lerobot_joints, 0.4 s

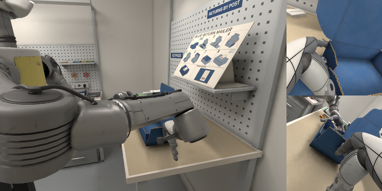R joints 61 63 -64 85 134 -54 -75, 659 -243 67, 8 28 -96, 4 96 28, 68, tips 9 -9 133, 16 104 136, 7 47 80, -11 43 71. L joints 20 20 -21 108 40 -58 60, 647 64 32, 0 -82 -57, -99 -7 9, 104, tips 6 34 121, 28 -138 121, 5 -43 69, -7 -78 129. Torso joints 728. Base. Camera 453 -728 425, 20 94 -28, 98 -21 -2
{"right_j1.pos": 60.6, "right_j2.pos": 63.1, "right_j3.pos": -63.9, "right_j4.pos": 84.8, "right_j5.pos": 133.8, "right_j6.pos": -54.3, "right_j7.pos": -75.2, "right_grip.pos": 66, "right_thumb_x.pos": 8.9, "right_thumb_y.pos": -8.8, "right_thumb_z.pos": 133.3, "right_index_x.pos": 15.6, "right_index_y.pos": 104.3, "right_index_z.pos": 136.4, "right_middle_x.pos": 6.7, "right_middle_y.pos": 47.1, "right_middle_z.pos": 80.2, "right_ring_x.pos": -10.9, "right_ring_y.pos": 43.4, "right_ring_z.pos": 71.5, "left_j1.pos": 19.6, "left_j2.pos": 19.6, "left_j3.pos": -21.0, "left_j4.pos": 108.1, "left_j5.pos": 39.8, "left_j6.pos": -58.2, "left_j7.pos": 60.1, "left_grip.pos": 100, "left_thumb_x.pos": 6.0, "left_thumb_y.pos": 33.9, "left_thumb_z.pos": 121.2, "left_index_x.pos": 28.0, "left_index_y.pos": -138.0, "left_index_z.pos": 121.1, "left_middle_x.pos": 5.5, "left_middle_y.pos": -42.9, "left_middle_z.pos": 69.3, "left_ring_x.pos": -6.9, "left_ring_y.pos": -78.1, "left_ring_z.pos": 128.7, "t1.pos": 728.2, "forward.pos": 0.0, "left.pos": 0.0, "turn_left.pos": 0.0}

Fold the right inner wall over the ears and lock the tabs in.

{"right_j1.pos": 58.6, "right_j2.pos": 60.2, "right_j3.pos": -60.1, "right_j4.pos": 79.3, "right_j5.pos": 139.5, "right_j6.pos": -59.0, "right_j7.pos": -83.6, "right_grip.pos": 49, "right_thumb_x.pos": 10.7, "right_thumb_y.pos": 6.5, "right_thumb_z.pos": 134.1, "right_index_x.pos": 15.8, "right_index_y.pos": 98.4, "right_index_z.pos": 135.3, "right_middle_x.pos": 6.7, "right_middle_y.pos": 47.1, "right_middle_z.pos": 80.3, "right_ring_x.pos": -10.9, "right_ring_y.pos": 43.2, "right_ring_z.pos": 71.0, "left_j1.pos": 20.2, "left_j2.pos": 19.7, "left_j3.pos": -21.4, "left_j4.pos": 106.3, "left_j5.pos": 41.3, "left_j6.pos": -58.9, "left_j7.pos": 59.8, "left_grip.pos": 87, "left_thumb_x.pos": 7.1, "left_thumb_y.pos": 24.7, "left_thumb_z.pos": 127.1, "left_index_x.pos": 26.8, "left_index_y.pos": -126.6, "left_index_z.pos": 128.2, "left_middle_x.pos": 5.5, "left_middle_y.pos": -43.0, "left_middle_z.pos": 69.2, "left_ring_x.pos": -12.0, "left_ring_y.pos": -91.4, "left_ring_z.pos": 131.0, "t1.pos": 727.1, "forward.pos": 0.0, "left.pos": 0.0, "turn_left.pos": 0.0}
